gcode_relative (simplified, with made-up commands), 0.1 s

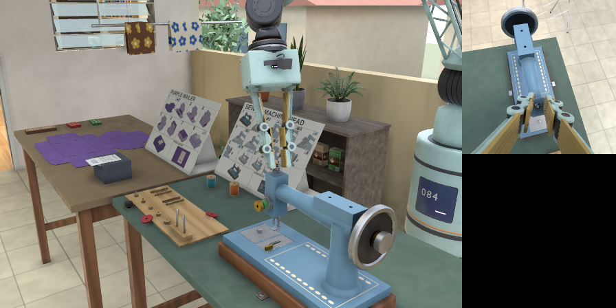R 732 -65 285, 12 32 -94, 94 -35 0, 23. Base. Camera 1348 634 610, -54 -78 -32, -82 57 -1

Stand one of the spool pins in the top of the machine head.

G91 G1 X0.2 Y-0.4 Z13.7
